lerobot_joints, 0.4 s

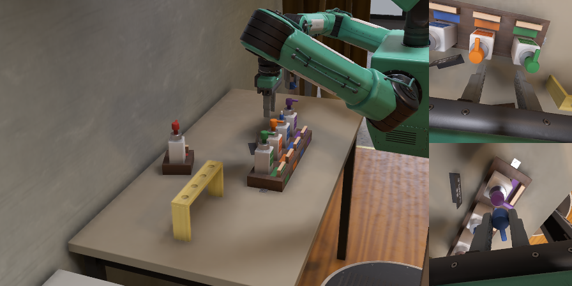R joints 94 36 -78 120 -80 101 -49, 454 -111 228, 0 -1 -100, -72 -69 0, 23. L joints 131 35 -121 123 -63 69 78, 447 129 220, 0 -1 -100, -7 100 -1, 41. Torso joints 573. Base. Camera -105 1645 867, 40 -81 -43, -90 -43 -3
{"right_j1.pos": 94.1, "right_j2.pos": 36.2, "right_j3.pos": -77.7, "right_j4.pos": 120.3, "right_j5.pos": -79.7, "right_j6.pos": 101.2, "right_j7.pos": -48.5, "right_grip.pos": 21, "left_j1.pos": 130.9, "left_j2.pos": 34.5, "left_j3.pos": -120.5, "left_j4.pos": 122.8, "left_j5.pos": -63.5, "left_j6.pos": 69.3, "left_j7.pos": 78.3, "left_grip.pos": 37, "t1.pos": 573.1, "forward.pos": 0.0, "left.pos": 0.0, "turn_left.pos": 0.0}

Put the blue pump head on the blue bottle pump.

{"right_j1.pos": 93.6, "right_j2.pos": 25.8, "right_j3.pos": -81.3, "right_j4.pos": 115.8, "right_j5.pos": -82.9, "right_j6.pos": 97.9, "right_j7.pos": -79.0, "right_grip.pos": 0, "left_j1.pos": 133.3, "left_j2.pos": 53.5, "left_j3.pos": -124.7, "left_j4.pos": 127.2, "left_j5.pos": -69.0, "left_j6.pos": 77.5, "left_j7.pos": 67.7, "left_grip.pos": 37, "t1.pos": 571.9, "forward.pos": 0.0, "left.pos": 0.0, "turn_left.pos": 0.0}
